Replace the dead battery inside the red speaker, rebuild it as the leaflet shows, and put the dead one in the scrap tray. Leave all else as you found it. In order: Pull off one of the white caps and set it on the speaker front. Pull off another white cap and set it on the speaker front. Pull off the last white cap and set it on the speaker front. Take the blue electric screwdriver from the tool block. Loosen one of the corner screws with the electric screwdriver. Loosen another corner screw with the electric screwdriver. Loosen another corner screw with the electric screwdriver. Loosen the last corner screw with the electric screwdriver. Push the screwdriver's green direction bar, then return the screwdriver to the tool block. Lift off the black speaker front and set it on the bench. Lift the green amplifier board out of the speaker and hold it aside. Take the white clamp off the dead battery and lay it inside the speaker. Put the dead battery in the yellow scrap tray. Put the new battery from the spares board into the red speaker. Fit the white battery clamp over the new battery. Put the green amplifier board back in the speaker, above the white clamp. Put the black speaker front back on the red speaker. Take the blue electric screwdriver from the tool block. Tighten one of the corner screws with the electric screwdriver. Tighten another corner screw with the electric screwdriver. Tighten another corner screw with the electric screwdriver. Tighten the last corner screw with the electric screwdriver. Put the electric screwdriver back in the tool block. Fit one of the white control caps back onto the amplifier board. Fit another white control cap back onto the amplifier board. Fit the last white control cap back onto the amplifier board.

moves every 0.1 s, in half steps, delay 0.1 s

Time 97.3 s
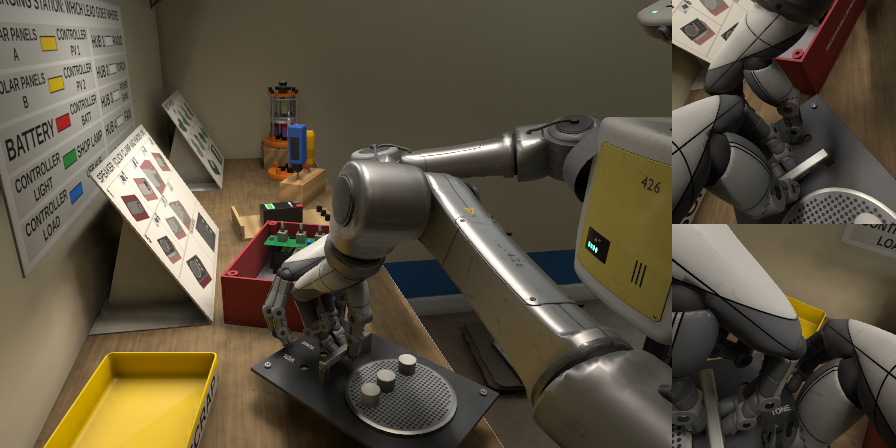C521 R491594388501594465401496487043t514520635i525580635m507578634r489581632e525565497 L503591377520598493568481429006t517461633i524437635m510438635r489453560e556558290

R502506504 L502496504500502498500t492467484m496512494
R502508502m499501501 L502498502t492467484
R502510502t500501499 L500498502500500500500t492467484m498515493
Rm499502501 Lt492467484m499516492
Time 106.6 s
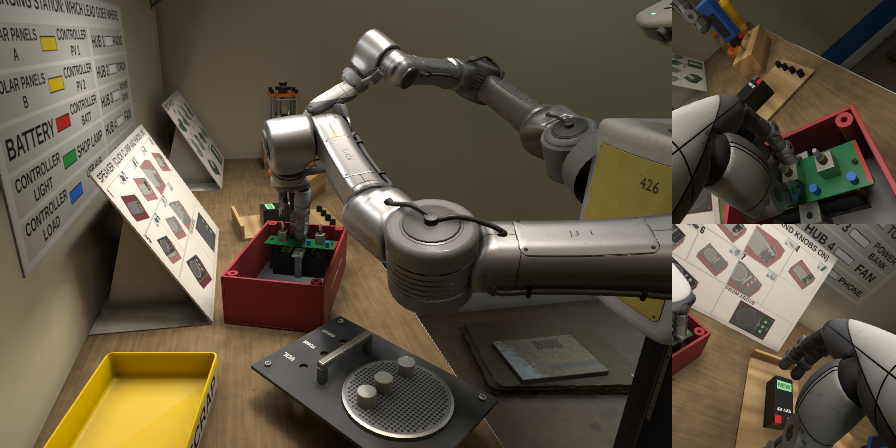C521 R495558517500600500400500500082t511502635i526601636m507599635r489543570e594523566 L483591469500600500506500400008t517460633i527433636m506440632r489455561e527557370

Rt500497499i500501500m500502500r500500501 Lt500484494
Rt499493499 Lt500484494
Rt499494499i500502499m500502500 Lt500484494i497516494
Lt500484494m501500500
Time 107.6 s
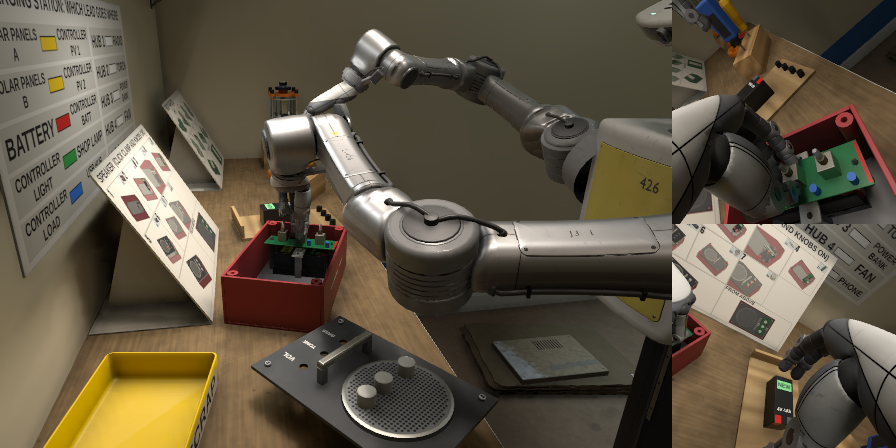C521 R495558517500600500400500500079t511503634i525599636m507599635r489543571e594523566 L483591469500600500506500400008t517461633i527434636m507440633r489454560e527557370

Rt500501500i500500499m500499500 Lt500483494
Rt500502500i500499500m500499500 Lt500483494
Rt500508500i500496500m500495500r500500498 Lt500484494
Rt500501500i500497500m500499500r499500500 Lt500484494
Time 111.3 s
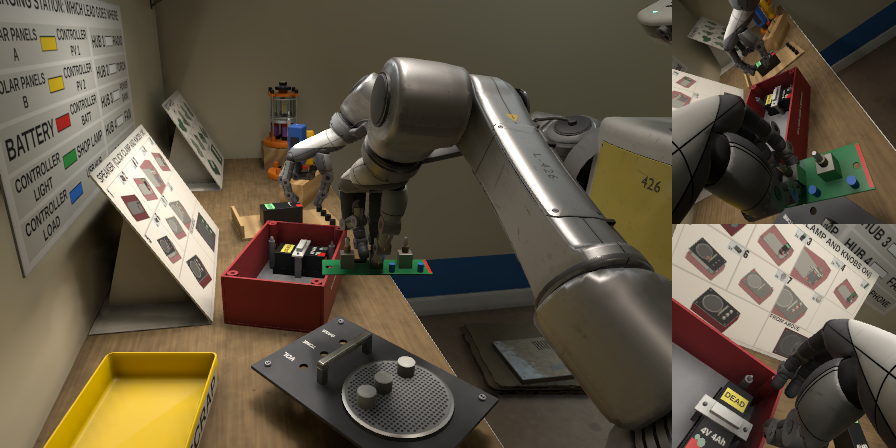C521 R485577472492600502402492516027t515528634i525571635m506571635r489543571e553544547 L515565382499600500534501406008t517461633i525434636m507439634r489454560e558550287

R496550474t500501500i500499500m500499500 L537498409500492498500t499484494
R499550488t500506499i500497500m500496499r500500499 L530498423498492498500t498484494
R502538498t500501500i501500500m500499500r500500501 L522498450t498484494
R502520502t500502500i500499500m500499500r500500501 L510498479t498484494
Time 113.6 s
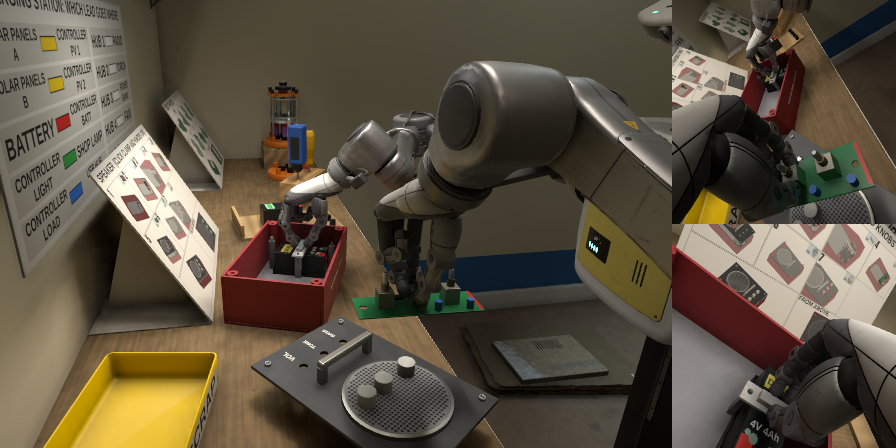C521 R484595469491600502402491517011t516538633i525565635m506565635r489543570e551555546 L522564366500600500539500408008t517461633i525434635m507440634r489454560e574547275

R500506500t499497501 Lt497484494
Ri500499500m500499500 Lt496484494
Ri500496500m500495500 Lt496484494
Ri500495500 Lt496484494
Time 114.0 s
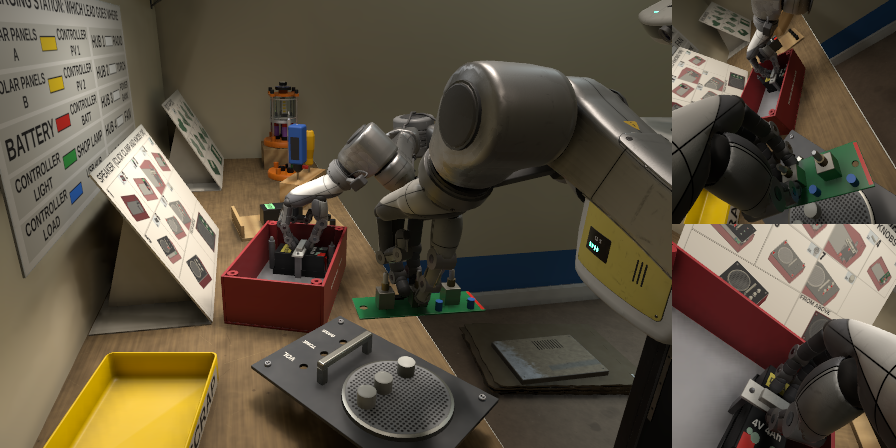C521 R484595469491600502402491517013t516536634i526566635m506565635r489543571e551555545 L522565366500600500539500408008t517461633i525434635m507440634r489454560e574547275

R502506502i500495500m500495500 Lt496484494
Ri500495500m500494500 Lt496484494
Ri500499500 Lt496484494
Rt500499500m500493499 Lt496484494i498517494
Rm500493499 Lt496484494
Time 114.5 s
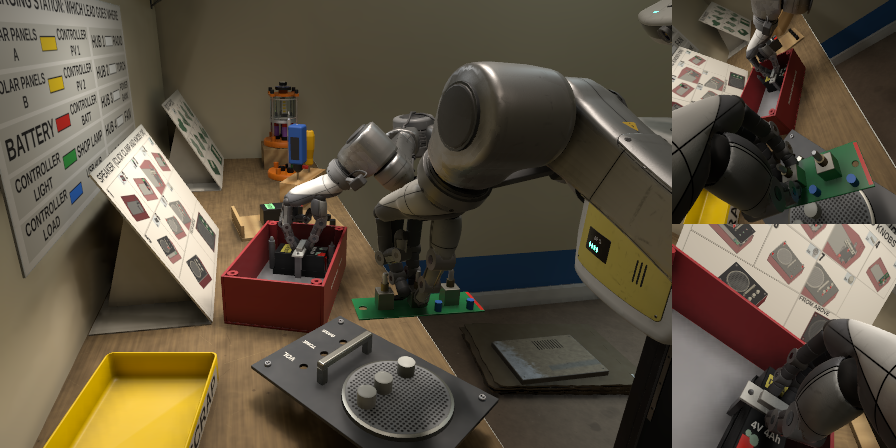C521 R484595469490600502402490517012t516534635i526562636m507562636r489543571e551555545 L522565366500600500539500408008t517461633i525434635m507440634r489454560e574547275

Rt501506499i499496499m500495498 Lt496484494
Rt502523492i498488495m499487493r500500498 Lt496484494
Rt505537483i496481492m498480489r500500497 Lt496484495
Rt505541478i495478490m498477486r500500497 Lt496484494
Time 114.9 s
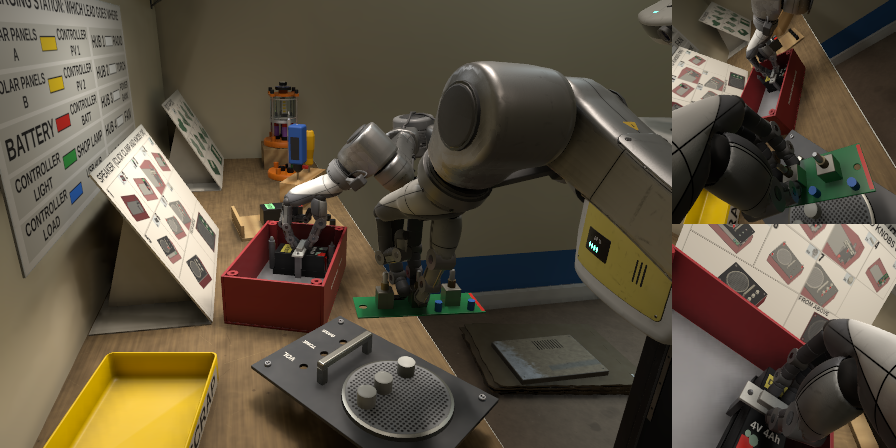C521 R484595469490599502402490517008t516538634i526561635m507562636r489543570e551555546 L522565366500600500539500408008t517461633i527434636m507439634r489454560e574547275

Rt505539479m497476486r500500497 Lt496484494
Rt505539480r500500497 Lt496484494
Rt505539480r500500497 Lt496484494
Rt505538480r500501497 Lt496484494
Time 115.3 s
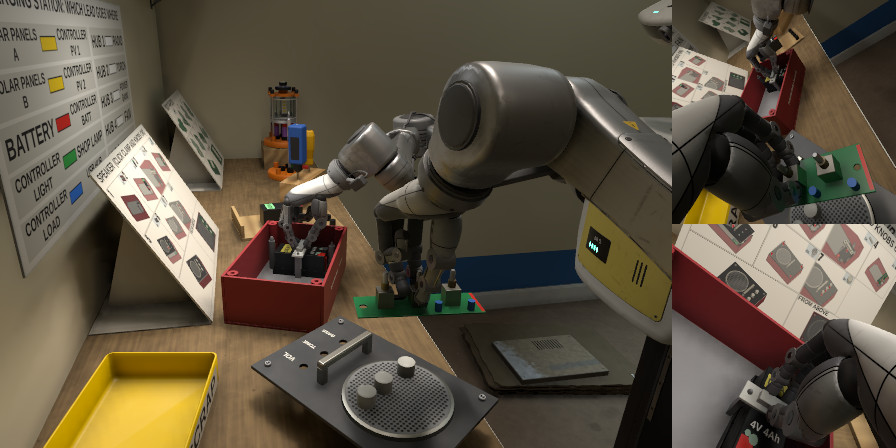C521 R484595469490599502402490517006t517539633i528560635m507562636r489543566e551555546 L522565366500600500539500408008t517461633i527434636m507439634r489454560e574547275

Rt505539480r500501497 Lt496484494
Rt505539479i492478489r500501497 Lt496484494
Rt505539480r500501497 Lt496484494
Rt505538480 Lt496484494
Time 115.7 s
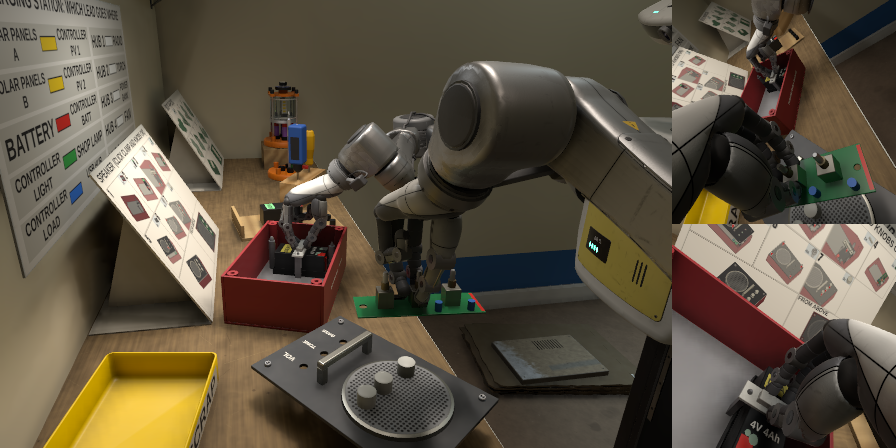C521 R484595469490599502402490517006t517539633i528560635m507562636r489545562e551555546 L522565366500600500539500408008t517461633i527434636m507439634r489454560e574547275

Rt505538480r500501499 Lt496484494
Rt505538480r500501499 Lt496484494i496517493
Rt505538480 Lt496484494
R504506500t505538480 Lt496484494
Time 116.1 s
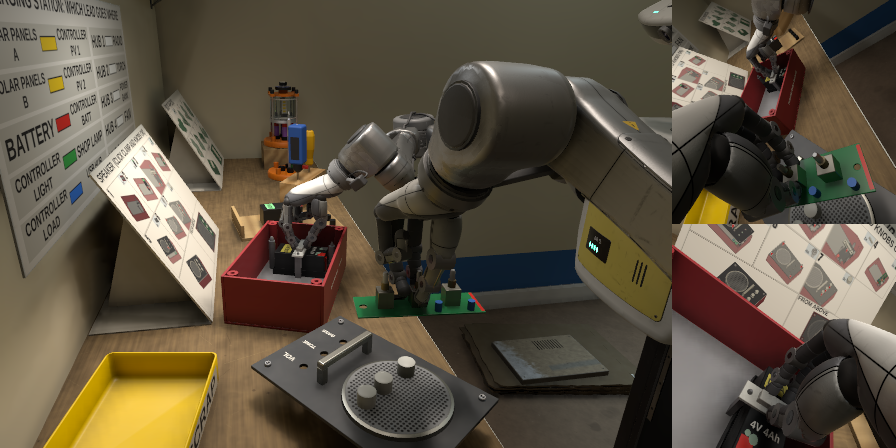C521 R484595469490599502402490517006t517539633i528560635m507562636r489546560e551555546 L522565366500600500539500408008t517461633i526434635m507439634r489454560e574547275

R504498500t505538480i492477489 Lt496484494
R504490500t505538480 Lt496484494
R504482500t506538480 Lt496484494
R504476500t506539480 Lt496484494
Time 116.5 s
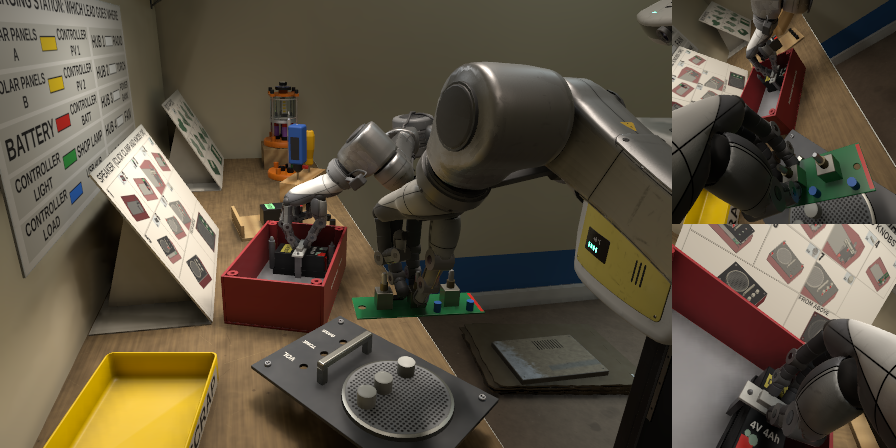C521 R484594469491600502402491517006t517539633i527560636m506562636r489546560e551555546 L521565366500600500539500408008t517461633i526435635m507439634r489454560e574547275

R504484500t506539480 Lt496484494
Rt506539480 Lt496484494
Rt506539479i494477488 Lt496484494
Rt505539479 Lt496484494
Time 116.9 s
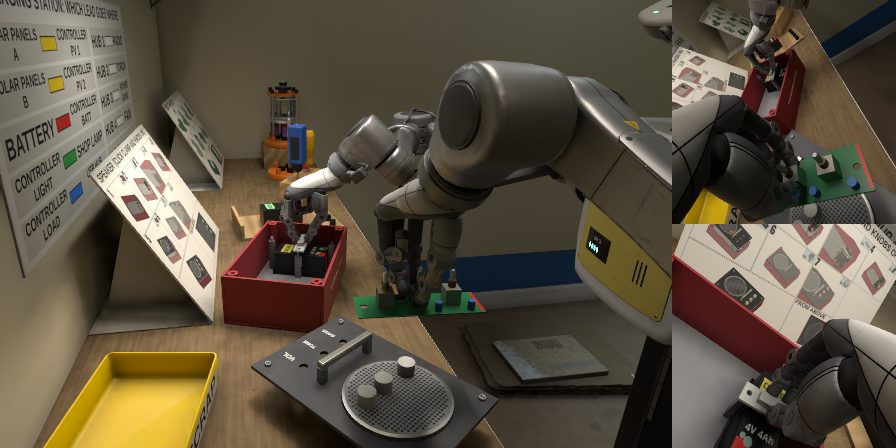C521 R484592469491600502402491517006t517539633i526560635m506562636r489546560e551554545 L522565366500600500539500408008t517461633i526435635m507439634r489454560e574547275

Rt505537481i495479489m499478487 Lt496484494
R502492500t504529487i497483492m499482490r500501500 Lt496484494
R502488500t502523491i498486494m500485492 Lt496484494
R500480494t502519493i498487495m502487493 Lt496484494
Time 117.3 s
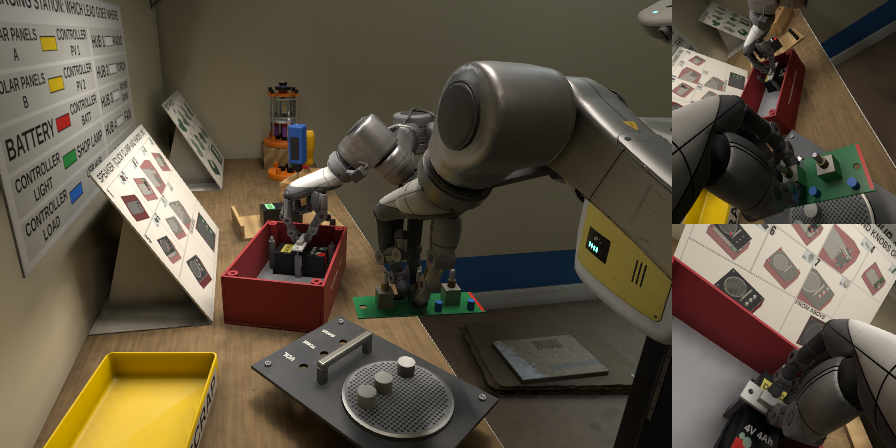C521 R484591469491600502402491517007t517538633i526561635m505562636r489547560e551553545 L522565366500600500539500408008t517462633i526435635m507439634r489454560e574547275

R499472484t501516494i498488495 Lt496484494
R495476458t501515495m500489494 Lt496484494
R491488435t501514495i497491496 Lt496484494
R485496417t501514496i498492497m499490495e440508429 Lt496484494
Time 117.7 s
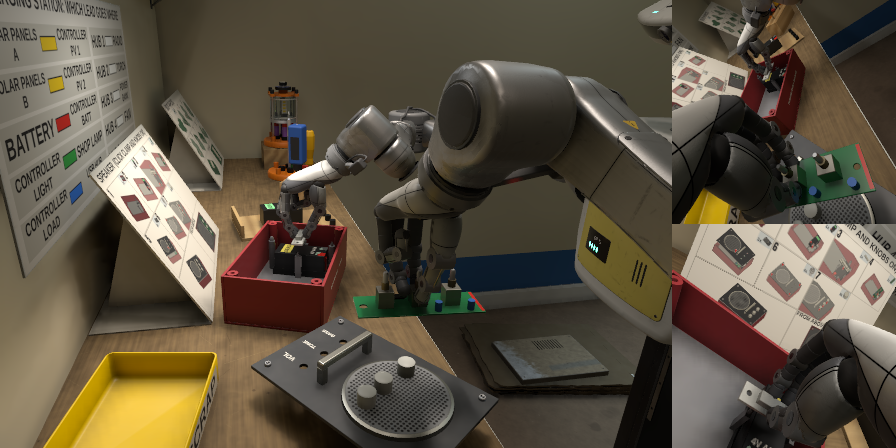C521 R483587461491600502402491517008t516537634i525559635m507562636r489547560e544553538 L522565366500600500539500408008t517462633i526435635m507439634r489454560e574547275

R485500411t501513496i499493497m499491495e442504424 Lt495484494
R488516421t501513497i499493498m499491496 Lt495484494
R493536438t501513496m499492496 Lt495484494
R497556464t501513496 Lt495484494
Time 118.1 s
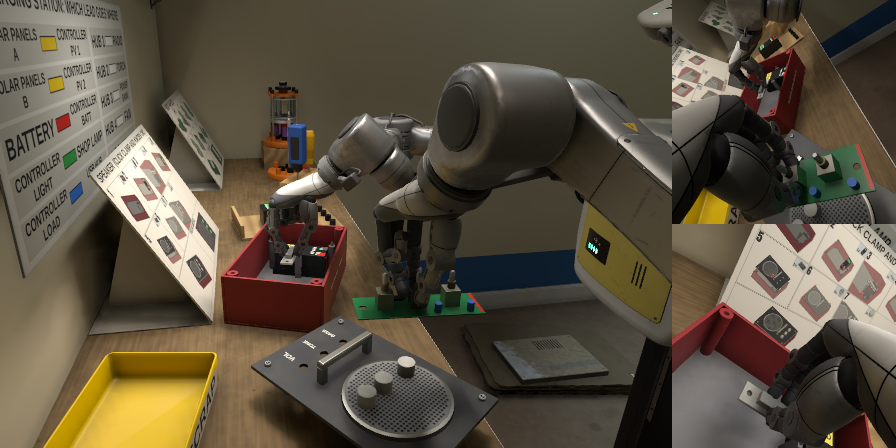C521 R480591444492600502402491517008t516537634i525560635m507561636r489547560e534556524 L521565366500600500539500408008t517462633i526435635m507439634r489454560e574547275

R501570488t501512496 Lt495484494
R502564500t500512496m500492496 Lt495484494
R502548504t500512496 Lt495484494m500500499
R502532502t500512496i499493497 Lt495484494
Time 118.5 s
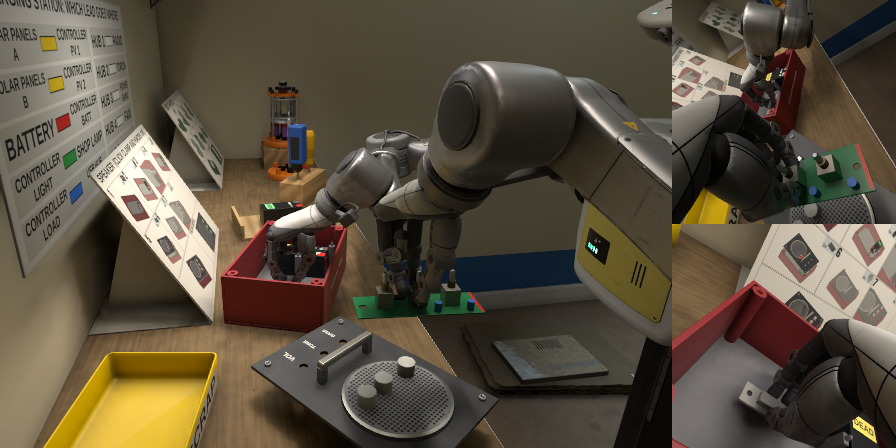C521 R479604442491600502402491517008t516536634i525560635m507561636r489547560e534564523 L522565366500600500539500408008t517462633i526435635m507440634r489454560e574547275

R502522502t500512496 Lt495484494
R502512502t500512497 Lt495484494
Rt500512497i498494498 Lt495484494m500500501
Rt500512497 Lt495484494
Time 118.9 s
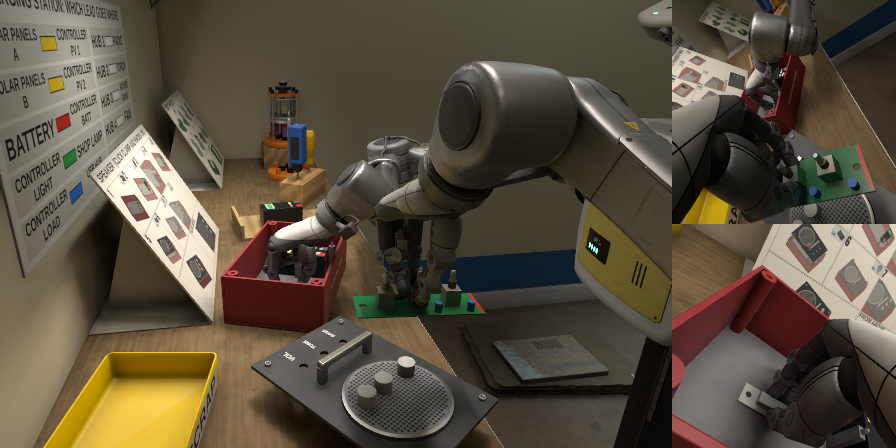C521 R479607442491600502402491517008t516536634i525559635m507561636r489547560e535566523 L522565366500600500539500408008t517462633i526435635m507439633r489454560e574547275

Rt500512497 Lt495484494
Rt500509497i499495498m499494497 Lt495484494
Rt500504499i500498499m500498499 Lt495484494
Rt500499500i500501500m500501500 Lt495484494
Lt495484494
Rt500499500i500501500m500501500 Lt495484494
Rt500499500i500501500m500502500 Lt495484494
Rt499497500i500503500m500503500 Lt495484494
Rt499492500i500508500m500508500r500499503 Lt495484494
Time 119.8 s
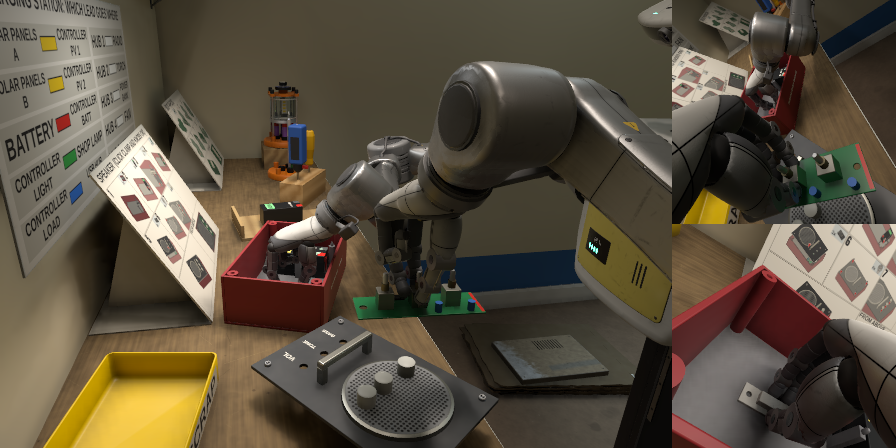C521 R479607442491600502402491517012t516535634i525562635m507564636r489547560e535566523 L522565366500600500539500408008t517462633i526435635m507440634r489454560e574547275

Rt499491500i500508500r500499505 Lt495484494
Rt499492500r500499506 Lt495484494
R502496502t499493501r500499506 Lt495484494
R502478502t499494501m500500499r500498505e496482498 Lt495484494
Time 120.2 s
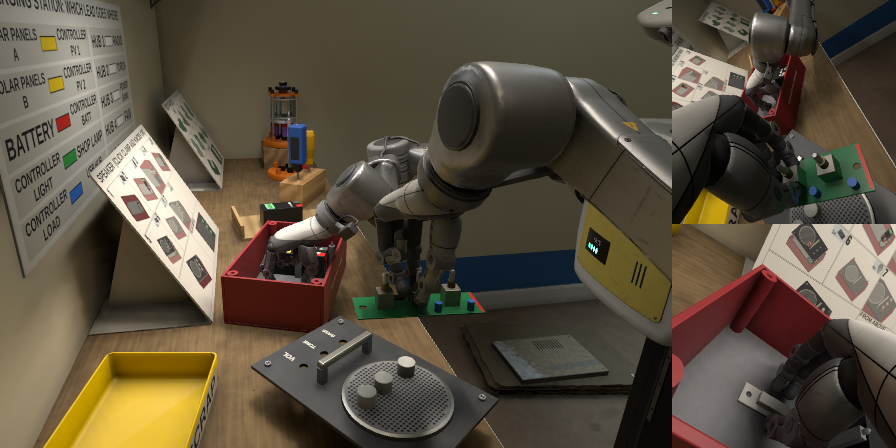C521 R479607442491600502402491517027t515527634i525570635m507571636r489545567e535566523 L522565366500600500539500408008t517462633i526435635m507440634r489454560e574547275

R502454502t500498501r500498504e494466500 Lt495484494
R503434508500498500500t500503500 Lt495484494m500500499
R501428514500494500500t501505500i501502500m500502500 Lt495484494
R501446518502484496500 Lt495484494
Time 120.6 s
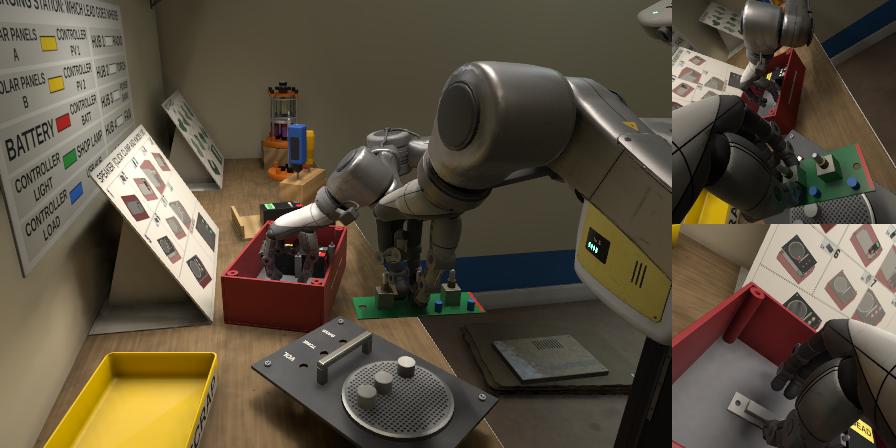C521 R479597443491600502402491516028t515526634i525570635m507571635r489544571e535558525 L522565366500600500539500408008t517462633i526435635m507440633r489454560e574547275

R501470518502472494500t500501500i500503500m500502500 Lt495484494
R501486518504466494500t500499500 Lt495484494
R500490520504466494500m500501500 Lt495484494
R500492524502466494500t500498500i500501500m500502500 Lt495484494
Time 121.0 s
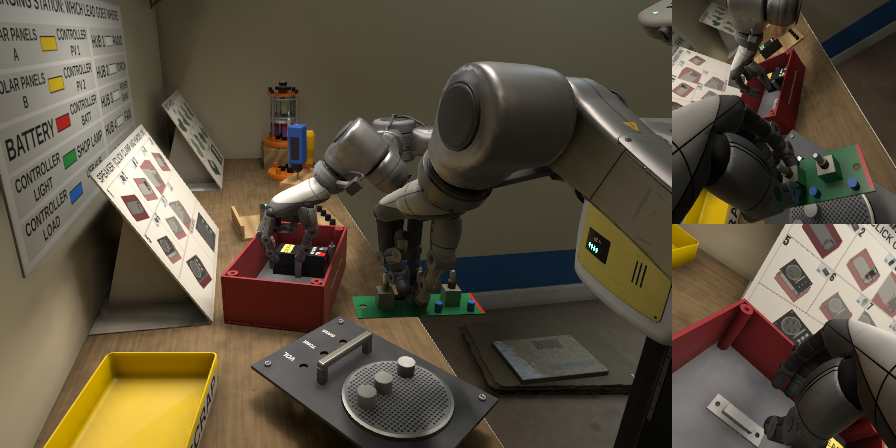C521 R479591447495600503400495495029t515528634i525574635m507573635r489543571e539554531 L522565366500600500539500408008t517462633i526435635m507440633r489454560e574547275

R502494524502464494500 Lt495484494m500500501
R502494526502464496500t500498500i500502500m500502500 Lt495484494
R500494524502466496500t500499500i500501500 Lt495484494
R500494524502466494500t500497500i500503500m500503500e520476524 Lt495484494
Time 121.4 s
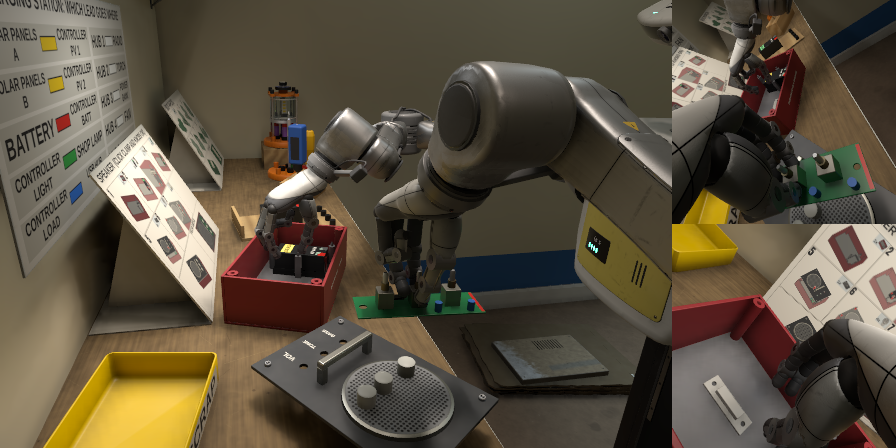C521 R479590452498600504406500466033t515526634i525575635m507575635r489543571e544551539 L522565366500600500539500408008t517462633i526435635m507440634r489454560e574547275

R500494526504466494500t500499500i500501500m500501500e518476521 Lt495484494
R502492526504466494500t500497500i500503500m500503500 Lt495484494
R502494524502466494500t500499500i500501500m500501500 Lt495484494
R500494524502466494500t499497500i500503500m500503500 Lt495484494
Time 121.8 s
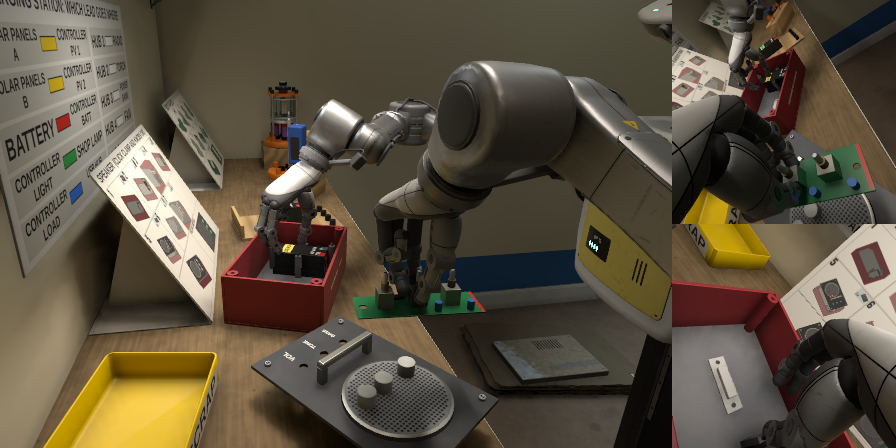C521 R479589457501600507416505446038t514524634i525578635m507578635r489543571e548546543 L522565366500600500539500408008t517462633i526435635m507440634r489454560e575547275

R500494524504466494500t500499500i500501500m500501500 Lt495484494
R502494524504466494500t499497500i500503500m500503500 Lt495484494
R502494524504466494500t500499500i500501500m500501500 Lt495484494
R502494524504466494500t499497500i500503500m500503500 Lt495484494
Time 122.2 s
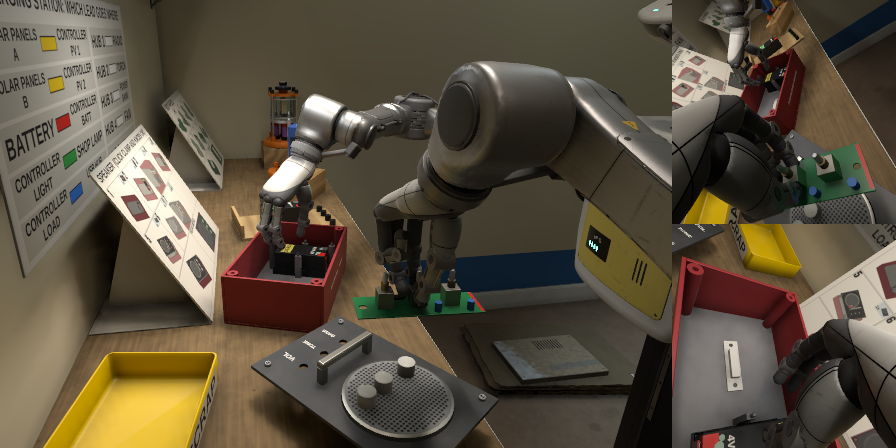C521 R479588463504599510435510424043t514521634i525581636m507581635r489543571e550543545 L522565366500600500539500408008t517462633i526435635m507440634r489454560e575547275

R502496522504466494500t500499500i500501500m500501500 Lt495484494
R502496520504466494500t499496500i500503500m500503500 Lt494484494
R501498518504466494500t500499500i500501500m499500500 Lt494484494
R501506516504474494500t500497500i500502500m500502500 Lt494484494
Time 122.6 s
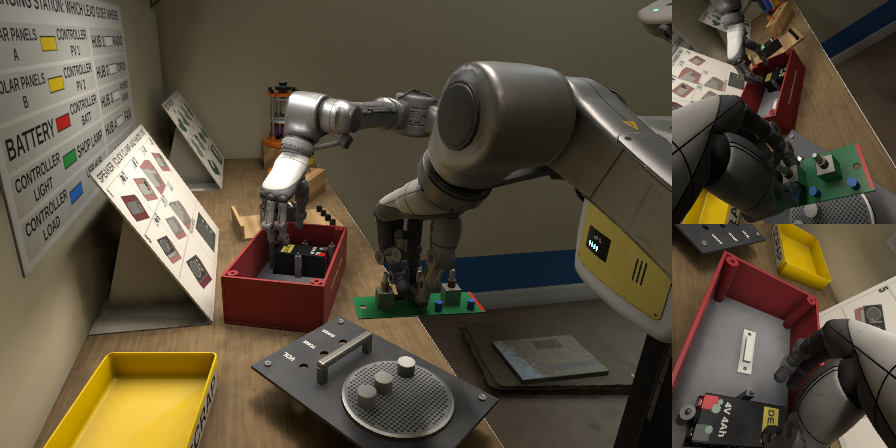C521 R479588467505599513454514412048t513519634i525583636m507583635r489543571e549542544 L522565366500600500539500408008t517462633i526435635m507440634r489454560e575547275

R501514516502484496500 Lt494484494
R501510510502492498500 Lt494484494
R502502504 Lt494484494
Lt494484494
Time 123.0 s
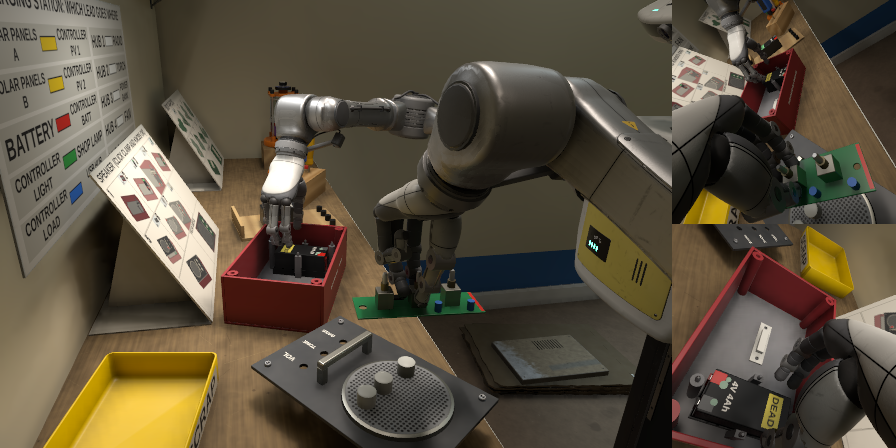C521 R479590470506599515465517408051t513517634i526584636m507584635r489543571e548543543 L522565366500600500539500408008t517462633i526435635m507440634r489454560e575547275

Lt494484494
R502500502 Lt494484494
R502508500 Lt494484494
R500518500500498500500 Lt494484494
R500528500 Lt494484494
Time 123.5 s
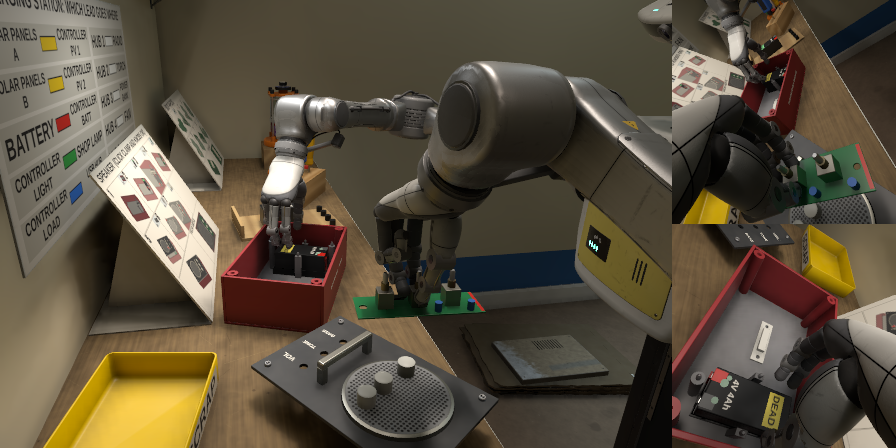C521 R479592470506599516465517408051t513517634i526584636m507584635r489543571e548544543 L522565366500600500539500408008t517462633i526435635m507440634r489454560e575547275

R502534500 Lt494484494
R504536500 Lt494484494
R502536500500500502500 Lt494484494m500500499
R502524502 Lt494484494
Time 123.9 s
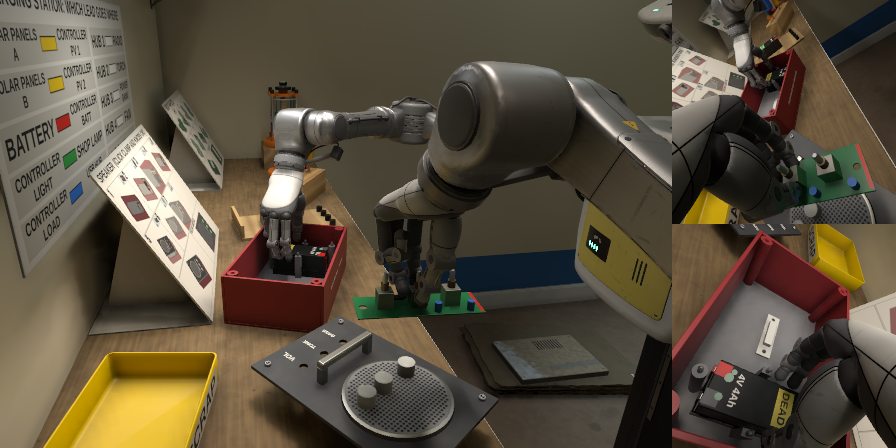C521 R479599469506599516466517408051t513518634i525584636m507584635r489543571e548548543 L522565366500600500539500408008t517462633i526435635m507440634r489454560e575547275

Lt494484494
Lt494484494
Rt500501500i500498500m500499500 Lt494484494
Ri500495500m500495500 Lt494484494
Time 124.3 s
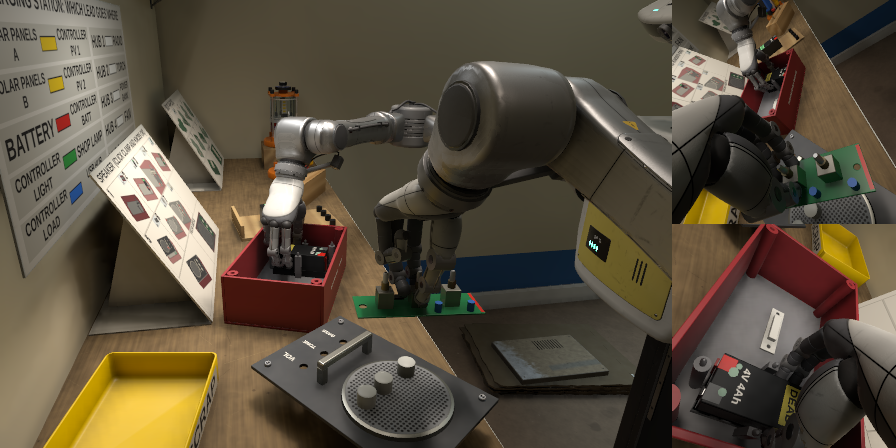C521 R479601470506599516466517408050t513518634i525584636m507584635r489543571e548549543 L522565366500600500539500408008t517462633i526435635m507440633r489454560e575547275

Ri500495500 Lt494484494
Ri500495500m499500500 Lt494484494
Ri500495500 Lt494484494
Rt501507499i500497499m500496499 Lt494484494
Rt502524495i499489498m500487497r500500498 Lt494483494
Rt504540488i498481495m500480494r500500497 Lt494483494
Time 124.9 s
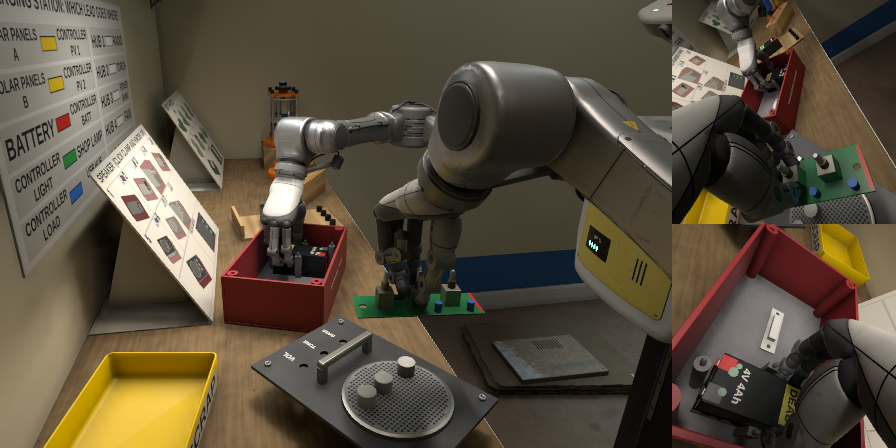C521 R479601470506599516466517408043t514520634i526578635m507581635r489544570e548549543 L522565366500600500539500408008t517462633i526435635m507440633r489454560e575547275

R502498500t505545483i497478493m499478492r500500497 Lt494484494
Rt505545483i497476493m499477492r500500497 Lt494484494
Rt505544483r500500497 Lt494483494
Rt505544483r500500497 Lt494483494
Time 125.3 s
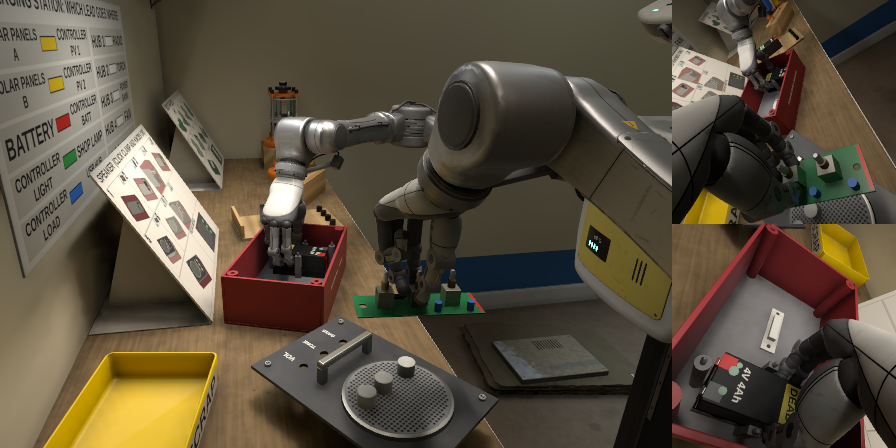C521 R479601470505599516466517407042t514521634i526578635m507581635r489544566e548549543 L522565366500600500539500408008t517462633i526435635m507440633r489454560e575547275

Rt505544483r500501497 Lt494484494
Rt505544483r500501497 Lt494484494m500500501
Rt505544483r500501497 Lt494483494
Rt505544483r500501498 Lt494483494
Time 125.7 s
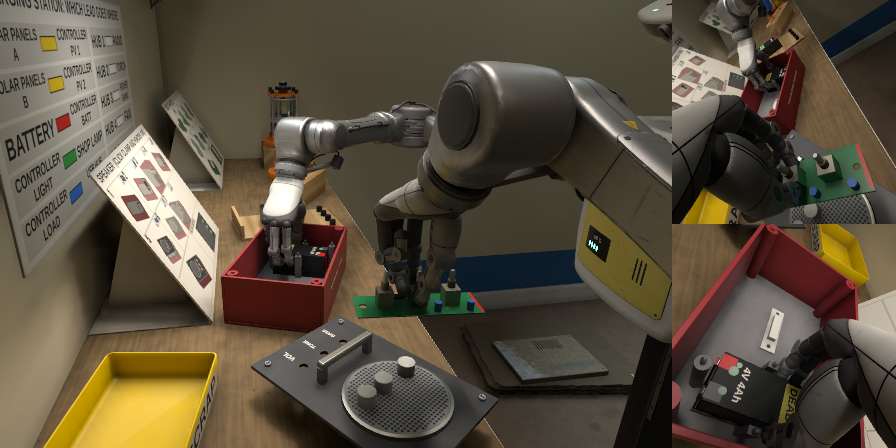C521 R479601470505599516466517407042t514521634i526578635m507581635r489545562e548549543 L522565366500600500539500408008t517462633i526435635m507440634r489454560e575547275

R502500498t505544483r500501498 Lt494483494
Rt505544483r500502499 Lt494484494
Rt505545483 Lt494483494
Rt505545483 Lt494483494
Rt505545483 Lt494483494
R502494500t505545483 Lt494483494
R502486500t505545483e496490496 Lt494483494
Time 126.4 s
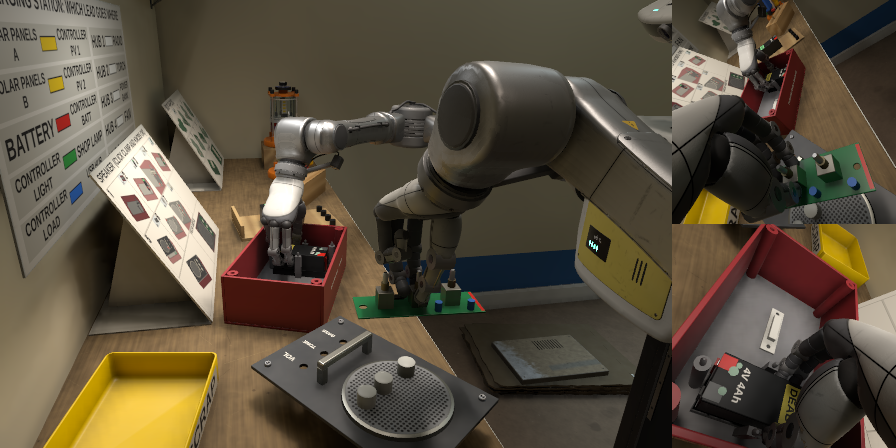C521 R479601470506599516466517407042t514521634i526577635m507581635r489547560e548549543 L522565366500600500539500408008t517462633i526435635m507440634r489454560e575547275

R502476498t505545483e494484494 Lt494483494
R502470500t505544483 Lt494483494
R502464500t505544483 Lt494483494
R502448500t505544483 Lt494483494
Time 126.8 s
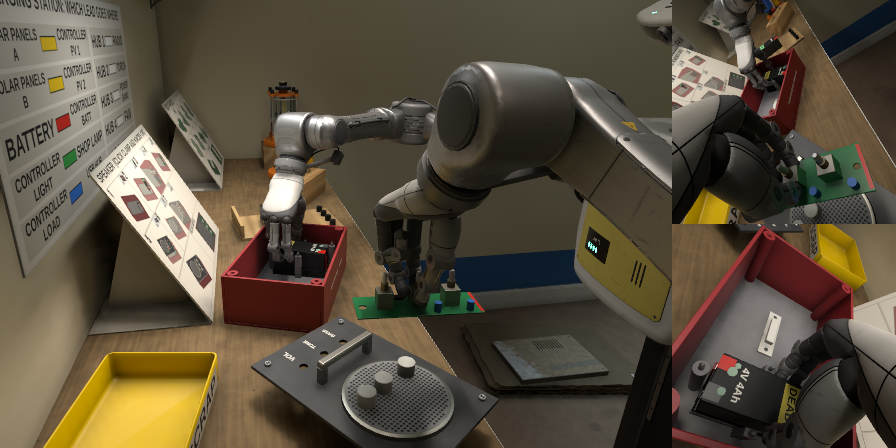C521 R479596469505599516466517408042t514521634i526578636m507581635r489547560e548546543 L522565366500600500539500408008t517462633i526435635m507440634r489454560e574547275

R502430500t505544483 Lt494483494
R502412498t505544483 Lt494483494
R500402494500502500500t505544483 Lt494484494
R495402482500504498500t505544483 Lt494484494
